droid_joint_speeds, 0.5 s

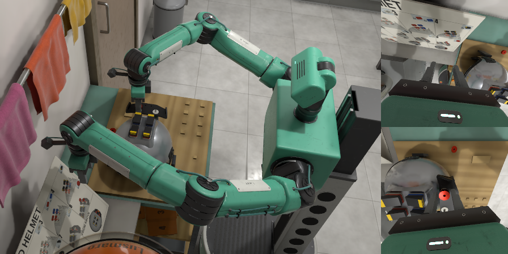R joints 107 19 -92 80 -74 97 -131, 630 -44 255, -1 0 -100, 22 -98 -1, 34. L joints 126 33 -124 65 -58 92 26, 705 316 313, 0 0 -100, 4 -100 0, 45. Torso joints 504. Base. Camera 388 966 1350, 3 -66 -75, -98 -15 10

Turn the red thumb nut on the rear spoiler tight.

[0.00, 0.01, 0.00, 0.00, 0.00, -0.01, 0.06, 0.83, 0.00, 0.00, 0.00, 0.00, 0.00, 0.00, 0.00, 0.59, 0.000, 0.000, 0.000, 0.000]
